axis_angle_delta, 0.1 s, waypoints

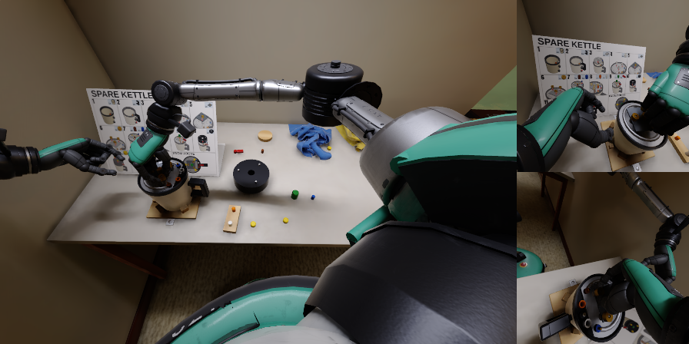R 485 14 168, 0 0 -100, -13 99 0, 3, tips 10 34 124, 20 59 125, 7 45 70, -10 42 61, -21 40 56. L 575 109 182, -34 -62 -70, -87 49 -1, 22, tips 15 -21 124, 15 -72 125, 6 -43 74, -10 -40 66, -21 -39 60. Base. Head -32 48. Camera 91 -42 567, 52 -35 -77, -53 -85 3

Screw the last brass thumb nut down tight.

right position: 0.0 0.0 0.0; rotation: 0.47 0.69 -0.55 0.5; gripper: 0.0; thumb: 0.8 1.1 -0.3; index: -0.2 -1.0 -0.3; middle: 0.0 0.0 -0.1; ring: 0.0 0.0 0.0; little: 0.0 0.0 0.0
left position: -0.1 -0.1 0.0; gripper: 2.1; thumb: 0.0 0.0 0.0; index: 0.0 0.0 0.0; middle: 0.0 0.0 0.0; ring: 0.0 0.0 0.0; little: 0.0 0.0 0.0
base: 0.0 0.0 0.0
head: 0.5 -0.1
